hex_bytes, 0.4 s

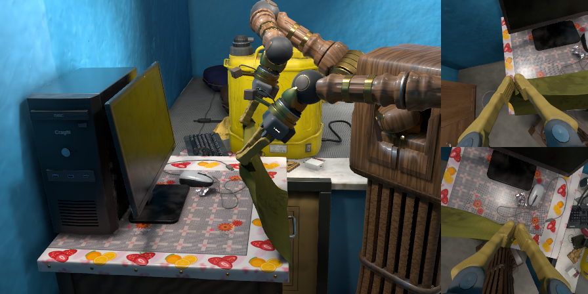R 53 400 1198, -43 90 3, 7 0 100, 1. L 35 400 936, -67 74 3, 4 0 100, 1. Camera 645, -2 37 93, 100 4 0

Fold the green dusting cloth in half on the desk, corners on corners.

A078029E580187F803FFF950818A5D7E88A882DFFF
